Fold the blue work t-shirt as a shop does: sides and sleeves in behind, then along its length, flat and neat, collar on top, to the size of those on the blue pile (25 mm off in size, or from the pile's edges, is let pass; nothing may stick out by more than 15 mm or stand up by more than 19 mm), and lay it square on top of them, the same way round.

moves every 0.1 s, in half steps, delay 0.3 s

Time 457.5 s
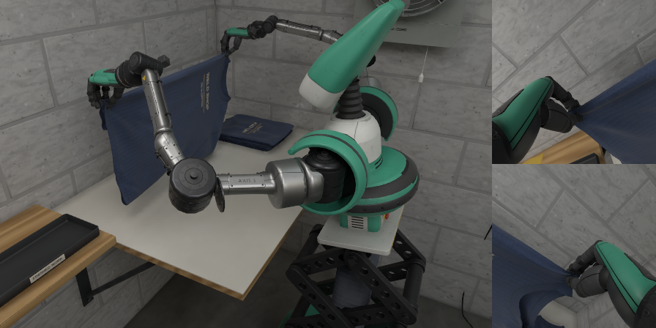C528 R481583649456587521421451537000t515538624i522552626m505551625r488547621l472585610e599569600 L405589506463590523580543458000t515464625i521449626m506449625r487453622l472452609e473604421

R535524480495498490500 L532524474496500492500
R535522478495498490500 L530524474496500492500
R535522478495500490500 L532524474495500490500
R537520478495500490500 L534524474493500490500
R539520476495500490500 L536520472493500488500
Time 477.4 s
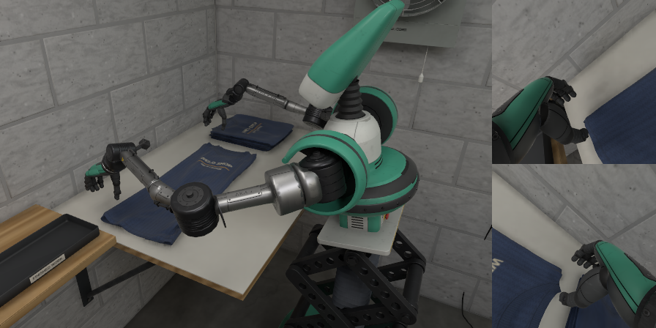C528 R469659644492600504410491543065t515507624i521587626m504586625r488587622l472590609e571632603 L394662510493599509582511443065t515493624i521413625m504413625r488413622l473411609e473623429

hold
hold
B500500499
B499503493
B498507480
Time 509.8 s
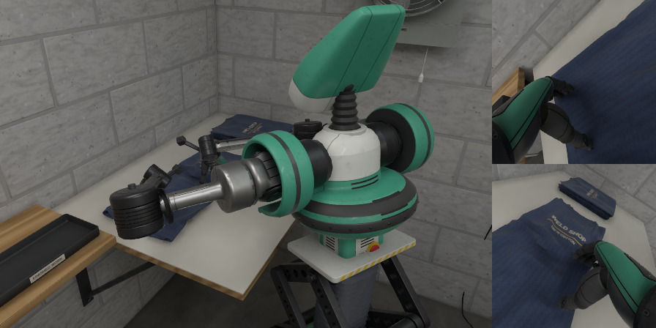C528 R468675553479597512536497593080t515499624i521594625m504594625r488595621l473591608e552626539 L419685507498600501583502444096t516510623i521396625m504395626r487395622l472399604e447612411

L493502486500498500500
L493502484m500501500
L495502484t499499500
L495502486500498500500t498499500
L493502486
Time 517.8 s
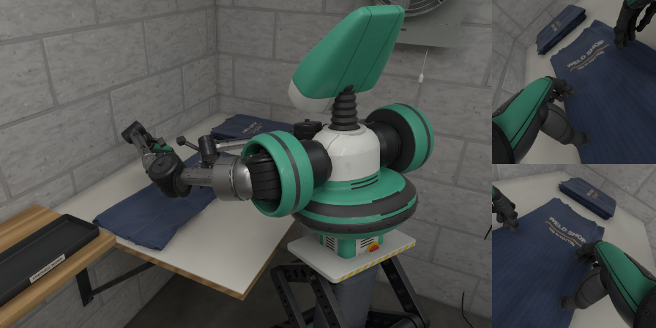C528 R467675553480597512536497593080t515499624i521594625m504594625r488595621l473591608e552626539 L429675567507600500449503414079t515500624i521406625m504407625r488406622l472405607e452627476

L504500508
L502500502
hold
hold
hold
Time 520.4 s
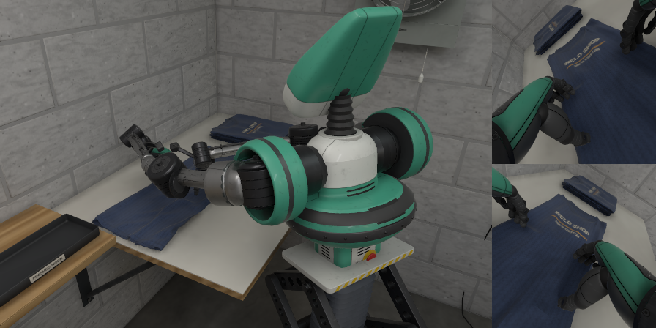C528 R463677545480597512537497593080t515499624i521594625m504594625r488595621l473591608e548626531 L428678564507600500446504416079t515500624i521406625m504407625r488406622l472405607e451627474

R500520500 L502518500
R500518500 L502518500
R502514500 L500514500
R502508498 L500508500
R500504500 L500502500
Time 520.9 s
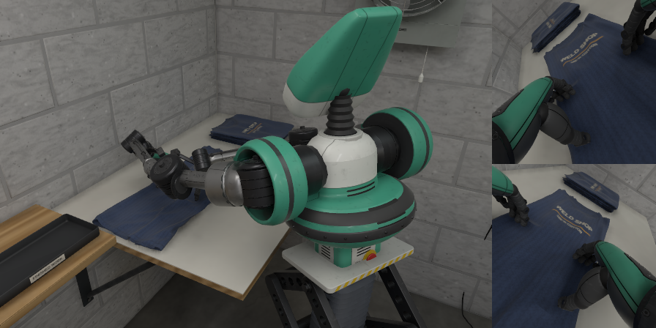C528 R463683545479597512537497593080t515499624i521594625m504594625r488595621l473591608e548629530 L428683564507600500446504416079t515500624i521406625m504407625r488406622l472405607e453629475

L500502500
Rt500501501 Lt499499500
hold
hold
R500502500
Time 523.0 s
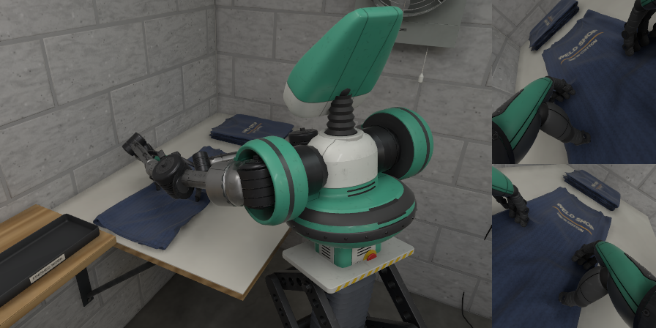C528 R464685545479597512537497593065t516507625i521587626m504588625r488584621l473583611e548630529 L428685564506600500446503416079t515500625i521406625m504407625r488406622l472405607e454629476

Rt499511500i500494500m500496500 Lt500496500i500507500m500506500r500506500l500505502
Rt500526497i500486499m500492499 L500504500498500500500t500490500i500513500m500512500r500512500l500511502
Rt502541491i500478497m500487498r500498500l500499500 Lt500486500i500513500m500512500r500512500l500511502
Rt503540486i500477495m500484497r500494500l500494500 Lt500486500i500513500m500512500r500512500l500511500
Rt503529488i500479495m500482498r500489500l500489500 L500502502t500487500i500505500m500511500r500510500
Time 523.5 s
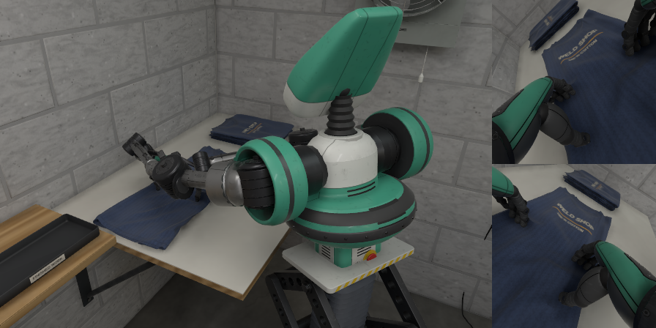C528 R464685545479597512537497593064t516508625i521586626m504587625r488583621l472584609e548630529 L428685564506600500446503416078t515501624i521408625m504408625r488407622l472405607e454629476

R500502500t500510497i500488498m500486499r500486501l500486500 Lt500489500i500505500m500505500r500505500l500505500
Rt499499502i500493499m500493500r500487500l500489500 Lt500497500i500504500m500505500r500504500l500504500
Rt498494504i500495500m500496501r499489500l500491500 L502504502502500500500t500497500
R498504500500500500500t498493504i500496500r499491500l500493500 Lt500497500
Rt498492504i500498500m500499501 L500504500502500498500t501490499i500504499r500505500l500505500
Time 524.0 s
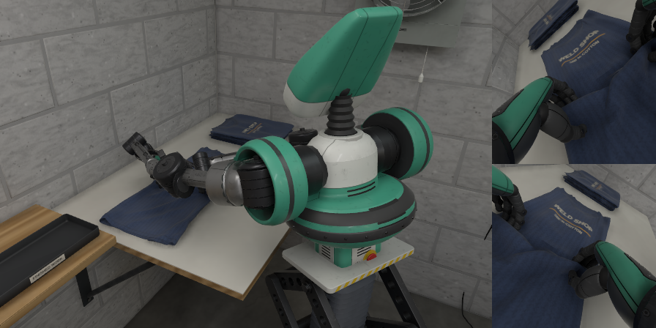C528 R464685545480597512537496593002t518547616i521563623m504566623r488573621l472573609e548630529 L428685564506600499447502416045t515484624i521423625m504424625r488424622l472421609e454629477

R500504500t499494503m500499501r500495500l500496500 L500504500t502476495i500512498m500506499r500505500l500506500
R500504500500500500500t499494502i500501501m500500501r500496500 L500504502502500498500t503468491i499517496m500509498r500505500
R500504500502500500500r500496500l500498500 Lt501479494i500512497r500505500l500505500
Rt499496501l500498500 L500502500504500498500t500495499i500505499m500505499r500506500l500506500
Rr500497500 Lt499504502i500502500m500502500r500506500l500506500
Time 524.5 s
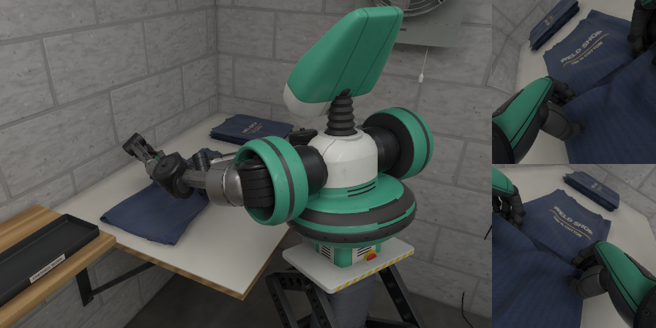C528 R464685546480597512537496593008t516538622i521561624m504562624r487562622l472562609e548630529 L428685564506600500447503415031t516475623i521431624m505428625r488429622l472428609e454629476

Rt499497501 L500500500t499506503i500501501m500501501r500505500l500505500
L500500500t499507503i500500501r500504500
Lt499506502r500503500l500503500
Lt499505502m499501501r500503500l500503500
hold
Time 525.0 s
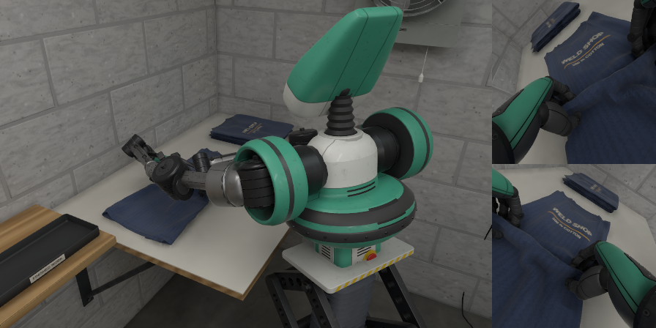C528 R464685546480597514536494593013t516534623i521562625m504561625r487559622l472560609e548630529 L429685565507600502447506416010t516462621i521438624m505436624r488437622l472436609e454630476

Lt499504501
Li500500501r500502499l500501500
Rt499498500
hold
Lt500502501m500501500r500502500l500501500
Rt500499501
hold
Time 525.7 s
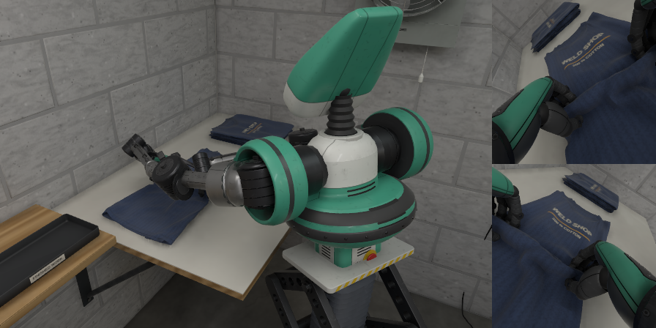C528 R464685546480597514536494593014t516533624i521562625m504561625r487559622l472559609e548630529 L429685565507600502447506416016t515468623i521438625m504437625r488441621l472440609e454630476

hold
Rl501499500 Ll500501500
Rm500500501r500498500 Li500501500r500501500
Rt500506498i500497499m500498500 Lt500495499i500504499m500502500
R498504498502500500500t501519493i499490497m500495498 Lt502482494i500511496m501506498
Rt503532485i499483493m500491496 L498504498502500498500t504469486i499518493m501510496
R498504498504500500500t504533482i499482492m500491496 L498502498504500498500t505465482i499519492m501511496r500502500l501501500
R500504498504500498500m501492497r500498500l500499500 L498502500504500498500
Ri500482493m501492497 Li499519492r500503500l500502500
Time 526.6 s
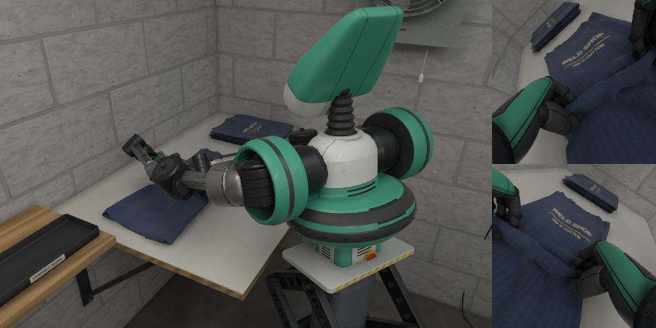C528 R464685546481597515536493593003t516540622i521558624m504558624r487557622l473559609e548630529 L429685565507600502447506416006t516463622i521443624m504441624r487443622l472442609e454630476

R500504500502500500500t504530483i500481492m501491496r500497500l500498500 L500502500502500498500t504467482i499521492m500510496r500503499l500502500
Ri499480492m500490496l500498500 Lr500504499l500503500
Rt503531483m500489496r500497500l500498500 Lt506466482i503522491m500511496
Rl500498500 Lt504465481i497522490r500504500l500503500
Rt502532482m501488495r501494497l500498500 Li497523490m501511495
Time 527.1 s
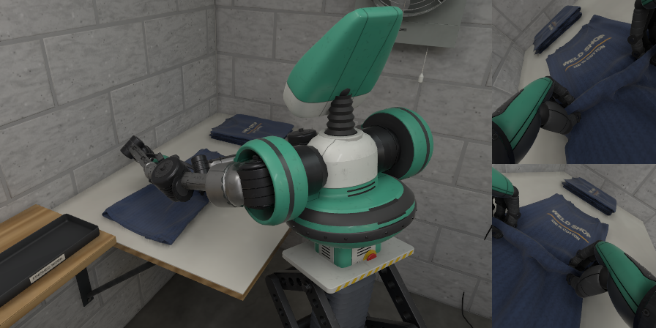C528 R464685546482597517536490593001t518542621i525557624m505558624r487556622l473557609e547630528 L429685564509599505447509416003t515461622i520442625m504443624r487445622l472444609e453630475

Ri490483493m501488495r501494497l500498500 Lt505464480m501511495r501504499
Rr501495498 Ll500501500
Rt503532482i493480491m500488495 Lm500512495l500501500
Ri502476489 Li498524489
Lt504463480
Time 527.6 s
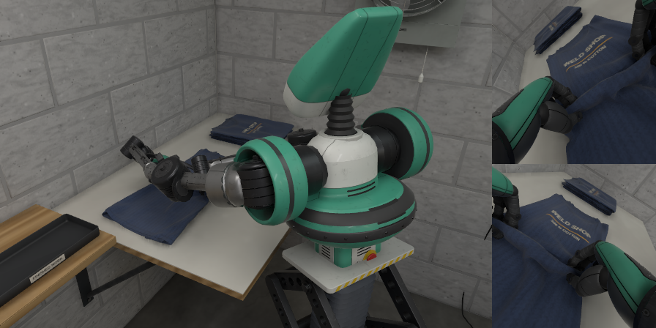C528 R464685546482597517536490593000t516543621i521558625m505557625r488550620l473554609e547630528 L429685565509599505447509416003t517462623i522443626m504445625r487447622l472447609e453631475

Rm501488495l500499500 L500504500r500503499l500501500
Lt505462479
Rt503531482r500499500 Li499525489m501512494r500504499
hold
hold
Ri497475489r500498499 Ll500501500
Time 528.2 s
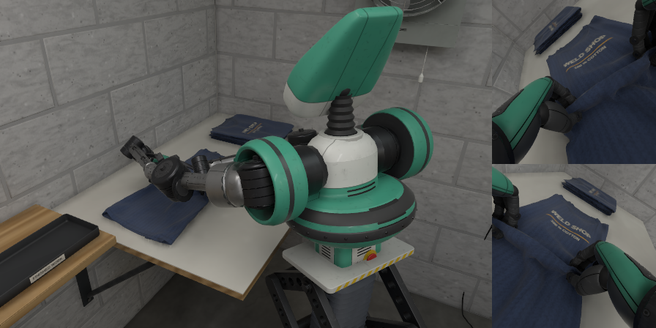C528 R464685546482597517536490593000t518544622i523559626m505556625r488549620l473553609e547630528 L429685564509599505447509416003t516462623i520443626m504445625r487448622l472449609e453631475

Lt504461478m501512494
R498500500t501523487i498482492m499493496r500503500l499504501
R498498500t499501498i500497497m499505499r500510501l499510501
R500498500t498481502i501511499m499514500r500521502l499518501 Li497525488
R500496500t497476503i500514500m500515501l500515500 Lr501504499
Rt498474503i500515500m500514501l501509500
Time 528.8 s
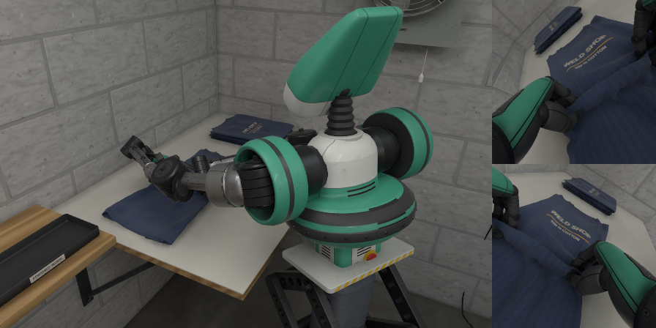C528 R464685546482597517536490593000t517544622i520559626m505556625r488549620l472553609e547630528 L429685565509599505447509416002t517462624i522444626m503446625r487448622l472450609e453630475

R500498500t499488501i500507500m500506500r500508500l501507499
R502500498t500497500i500501500m500502500 Lr501508496
R504500498
R504500498
R504502498502500500500t500501500
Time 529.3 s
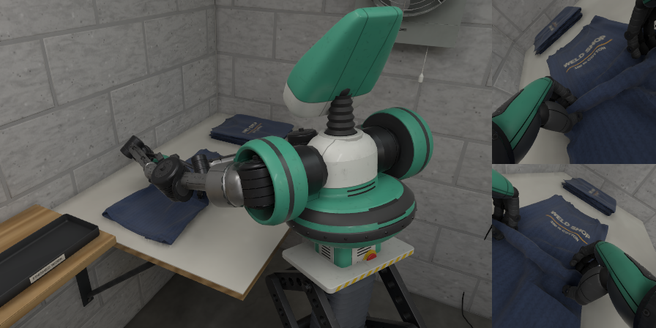C528 R464684546481597517536491593040t515519624i521574625m504573625r488570622l472572610e547630528 L429685565509599505447509416002t516462624i521444626m503446625r487449623l472450609e453630475

hold
R500504500
R500504500
R500504500
hold
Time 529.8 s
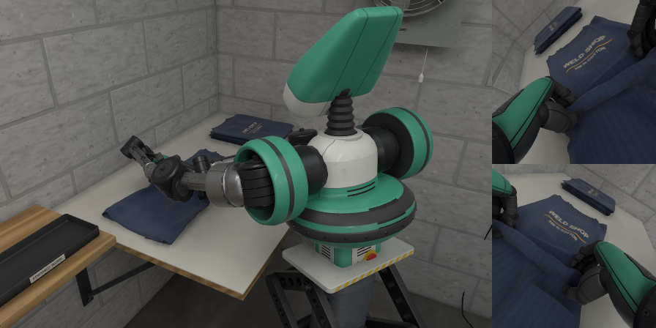C528 R465684545481597518536490593038t515520624i521573625m504573625r488574621l472575609e548630529 L429685565509599505447509416002t516462624i521443626m503446625r486451622l472450609e453630475

R500504502
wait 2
Rt499500500
Rt499504500i500496500m500496500r500496500l500496500
R500504502498500500500i500495500m500495500l500495500
R500506502496500500500i500495500m500495500r500495500l500495500
Rt499504500i500495500m500495500r500495500l500495500
Ri500495500m500495500l500495500
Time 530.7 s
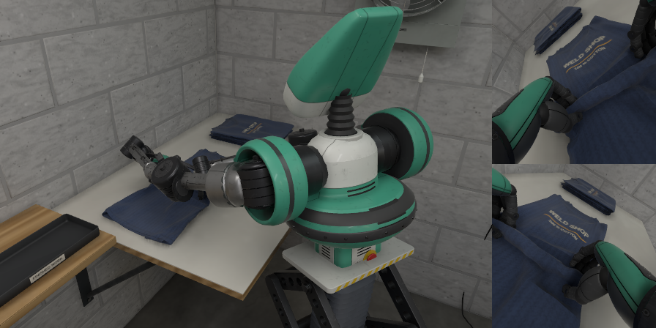C528 R465685545481597518536490593034t516522624i521571625m504571625r488572621l472573609e548630529 L429685565509599505447509416002t516462624i521443626m503446625r486451622l472450609e453630475

R500504500504500498500t499504500i500495500m500495500r500495500l500495500
Rt499504500i500495500m500495500r500496500l500495500
R500504500504502498500t499504500i500495500m500495500r500496500l500495500
R500504502506502498500t499504500i500495500m500495500r500495500l500495500
R498504500506500498500t499504500i500494500m500495500l500495500
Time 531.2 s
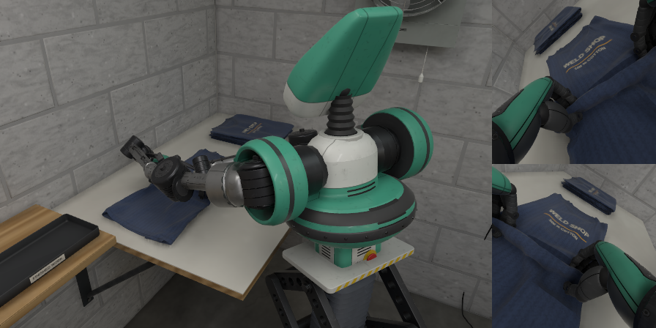C528 R465685545482597517536490593022t516527624i521563625m504564625r488565621l472566609e548630529 L429685565509599505447509416002t516462624i521443626m503446625r486451622l472450609e453630475

R500504500506500498500t499504500i500494500m500494500r500495500l500495500
R500504502506500498500t499505500i500494500m500494500r500495500l500495500
R500506502504500498500t499505500i500494500m500494500r500495500l500494500
R500506500504500498500t499506500i500493499m500494499r500495500l501494500
Rt499507499i500492498m500493499r500495500l501494500
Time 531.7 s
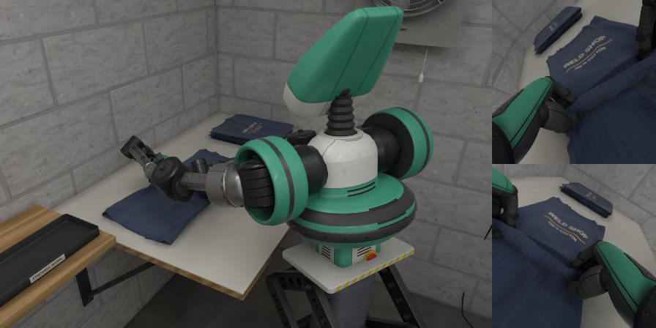C528 R465685545483596522536485592010t516532625i521556626m504557626r488559622l472558609e546630527 L429685565509599505447509416002t516462624i521443626m503446625r486451622l472450609e453630475

Rt499502499m500493499r500495500
Ri499496499m500493499r500495500
Rt501518494i498490496m501495497r500494500
Rt503534487i497483493m501492495
Rt505547476i497476488m501489493r500497499
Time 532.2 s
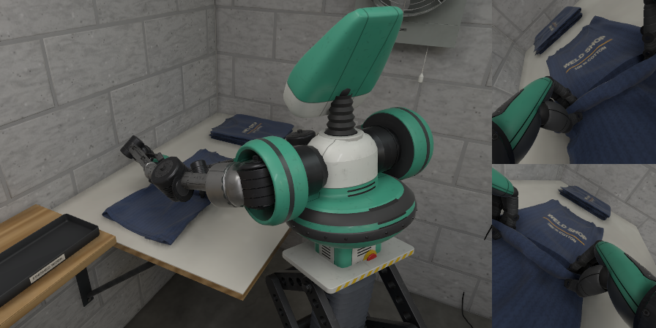C528 R465684545484596525536483592005t516532625i522551626m503552627r488552622l473550609e546630526 L429685565509599505447509416002t516462624i521443626m503446625r486451622l472450609e453630475

Rm501489493r501493496
Rt505546475i496475487m502488493
hold
hold
Rr501496498
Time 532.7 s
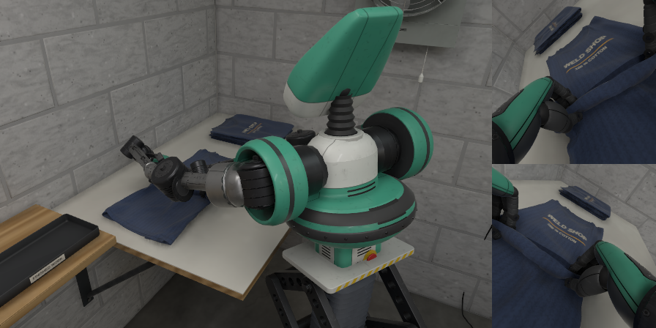C528 R465685545484596525536482592002t515534625i521551626m502550625r487548622l473549609e546630526 L429685565509599505447509416002t516462624i521443626m503446625r486451622l472450609e453630475

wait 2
R500502502 L500502500500500500500
R500498502 L500496500502500498500
R500492504 L500490502
R502484504502500498500 L502482504504500498500
R504478504504500498500 L504476504506500498500
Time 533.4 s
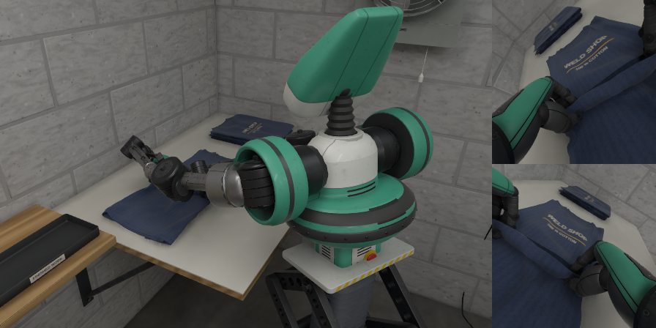C528 R465684545484596524536483592002t516534625i521551626m507550625r488546621l473549609e546630526 L429685564509599505447509416002t516462624i521443626m503446625r486451621l472450609e453631475

R504476504e501484510 L504476502506500498500r502505498
R504476504502500500500 L502476502504498496500
R504478504502500500500 L502478504504498496500
R502482504502500500500 L502480504504500498500
R502486502 L502486502
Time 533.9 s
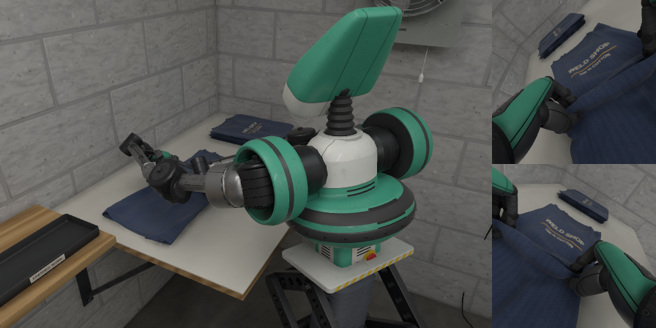C528 R466679546485595526535481591002t516534625i521551626m507550625r488545620l473549609e546627529 L429680565512599509447514416002t516462624i521443626m503447625r487452621l472450609e451631472

L500492500
R500498500
hold
hold
hold
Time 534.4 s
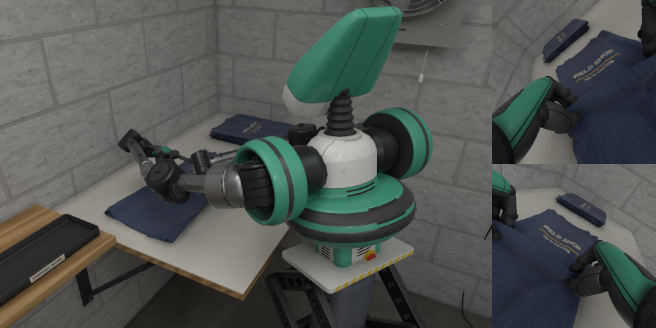C528 R466676547485595527536480591002t516534625i521552626m507550625r488545620l473549609e547626530 L430676566513598511447517417002t516462624i521443626m503447625r487452622l472450609e451630472

hold
hold
L502500498
hold
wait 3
R502496502 L500496502502500498500
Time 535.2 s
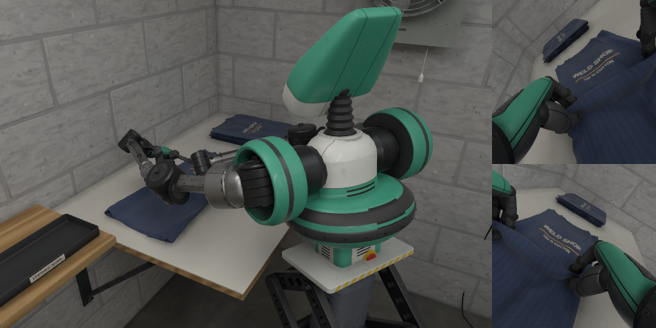C528 R466676547485595527535480591002t516534625i521552626m507550625r488545620l473549609e547626530 L430676566513598511447517417002t516462624i521443626m503447625r487452622l472450609e451631471

R502494504502500498500 L502492504
R504488506 L504488504502498500500
R506482506504500500500 L504484506504498498500
R509476509504500500500 L504478508
R509474513506500498500 L509472511504500498500
R509472515506500498500 L509470513506500498500
R509470513506500498500 L509470511508500496500
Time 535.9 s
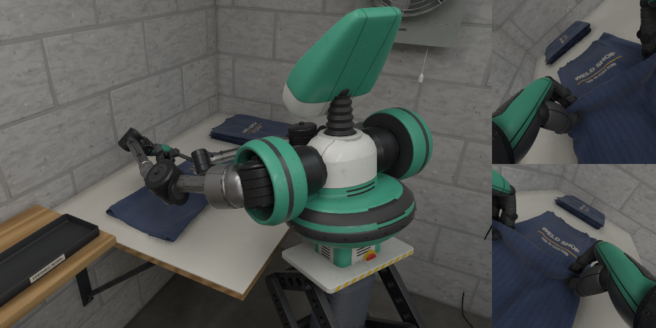C528 R467674548486595528535478591002t516534625i521552626m507550625r488545620l473549609e547625531 L430674567515598513448519417002t516462624i521443626m503447625r487452622l472450609e450631471

R511466513506500498500 L509466513506498496500
R511466515506498498500 L509466513506498496500
R511468515506500498500e507478514 L511466513506500496500
R511468515506500498500 L511468513506500496500e498488502
R511468515506500498500 L509466513508498496500e498488502
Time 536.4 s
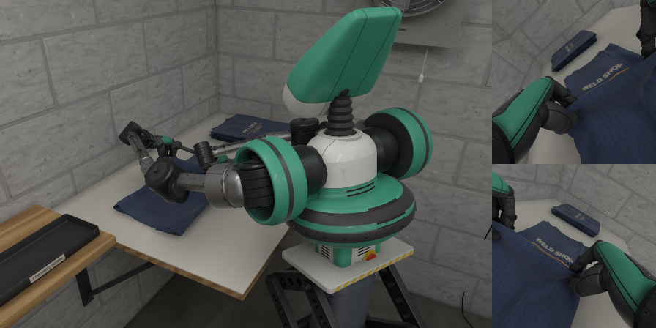C528 R469666552488593533534472590002t517534625i521552626m507551626r488545620l473549609e549622534 L432666570517597518449525417002t516462624i521443626m503447625r487452622l472450609e450629472

R509466513506500496500 L509466513508498496500e500490502
R509466513506500496500 L509466513506500496500e502490504
R511468515506500498500 L509468513506500496500
R511468515506500498500 L509468513506498496500
R511466515506500498500 L511466513506498496500
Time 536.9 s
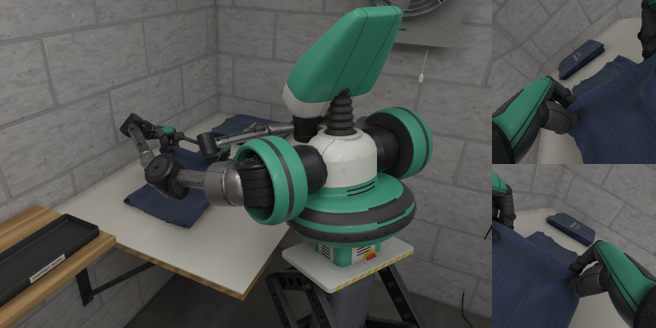C528 R472657556490592538533467588002t517535625i521552626m507551626r488545620l473549609e551616537 L435657574521595524451532419002t516462624i521443626m503447625r487452622l472450609e450626473

R511468513506498498500 L509466511508498496500
R511468513506498498500 L509466513508500498500
R509470513506500498500e508476507 L509470513506500498500
R509472513506500498500e506474506 L509472511504500496500
R507476512e506478506 L506476508504498496500
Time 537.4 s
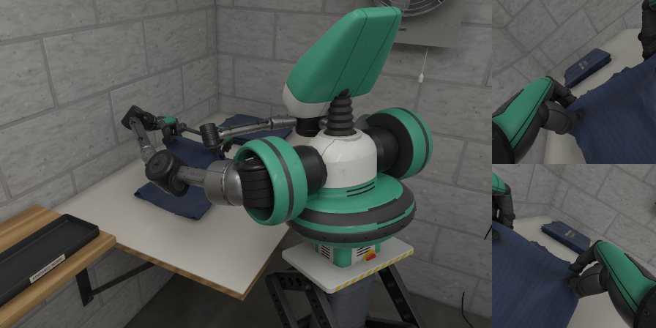C528 R475648561492590543531461587002t517535625i521552626m507551626r488545620l473549609e553612541 L438648578525592530453538420002t516462624i521443626m503446625r487452622l472450609e450625474

R506480508504500500500e502484504 L506480508504498498500
R504486506e504488504 L504486506
R502492504502500498500 L502490504502500500500
R502494502
R502496500500500500500
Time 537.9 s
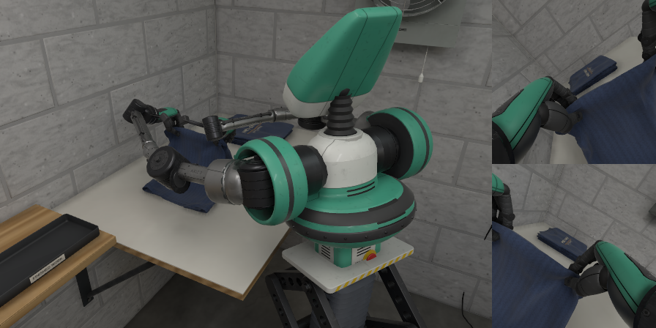C528 R477641564492588547531457585002t517535625i521552626m507551626r488545620l473549609e555606542 L440642581527590534455543422002t517462624i521443626m503446625r487452622l472450609e451623476

R500498498
R500500498
hold
hold
hold
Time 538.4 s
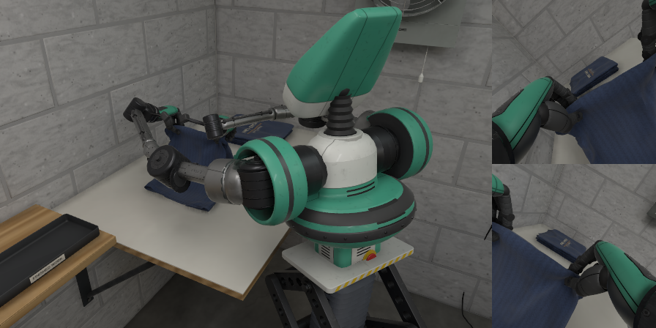C528 R477640565493588548530456585002t517535625i521552626m507551626r488545620l473549609e555605543 L440640582527590534455543422002t517462624i521443626m503446625r487452622l472450609e451622476

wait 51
R502496500 L502496500
R502494502 L502494500502500498500
R502492506502500500500 L502490502
R504488508504498500500 L502488504502498500500
R504484508 L504482506502498500500
R507480510504498498500 L504480506504498498500
R507476512504498498500 L504474508506496498500
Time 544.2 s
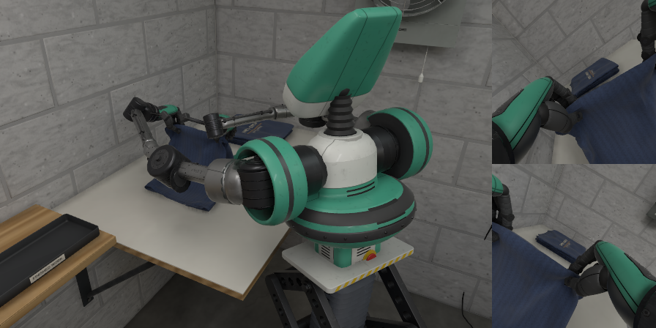C528 R477639566493587548530456584002t517535625i521552626m507551626r488545620l473549609e555605543 L440639582528589535455544422002t517462623i521443626m503446625r487452622l472450609e451622476

R507474514504498498500 L505474510506496498500
R509472515506498500500 L507472510504496498500
R509470515506496500500 L507470512504496498500
R509468517506496498500 L507466512506496498500
R509468517506498498500 L507468512506496496500
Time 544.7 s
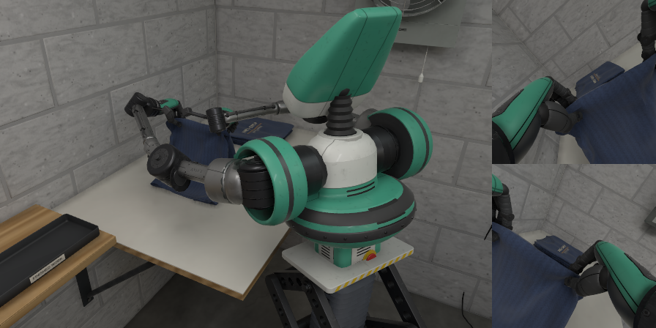C528 R479633569493586551527452583002t517535625i522552626m507551626r488545620l473549609e558602544 L441633585528588539458548423002t516462623i521443626m503446625r487452622l472450609e451621476

R509470517506498498500 L507468510506496496500
R509468517506496500500e514476507 L507468512506496498500m502512494
R509468517506496500500 L507468512506496498500
R509468515506496498500 L509468511506496498500
R509468515506496498500 L509466511508496498500
